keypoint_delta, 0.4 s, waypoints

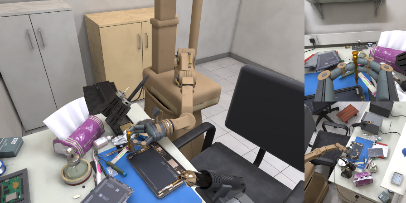R -78 491 516, -90 -1 -44, -44 0 90, 2, tips 0 -7 107, 10 9 110, -10 9 110. Camera 1337, 0 55 83, 100 0 0

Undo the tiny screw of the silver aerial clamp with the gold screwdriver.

R500503500498501505502500497t500515483i500489495m500487493
